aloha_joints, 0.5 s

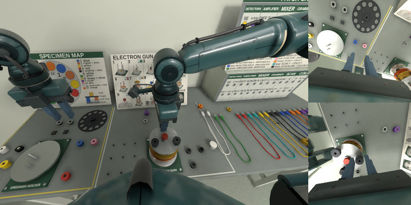R joints 117 26 -106 120 109 -75 -5, 338 -56 155, 1 0 -100, 100 6 1, 31. L joints 99 65 -83 120 -78 102 -115, 374 270 190, 0 0 -100, 16 -99 0, 29. Torso joints 381. Base. Camera 112 -7 465, 73 -6 -68, -9 -100 0
[1.736, 1.141, -1.444, 2.093, -1.365, 1.776, -2.006, 0.27, 2.043, 0.452, -1.851, 2.094, 1.909, -1.316, -0.090, 0.28, 0.381, 0.000, 0.000, 0.000]

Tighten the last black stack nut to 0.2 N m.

[1.737, 1.141, -1.443, 2.093, -1.365, 1.777, -2.006, 0.27, 1.954, 0.474, -1.762, 2.095, 1.860, -1.394, -1.122, 0.28, 0.381, 0.000, 0.000, 0.000]
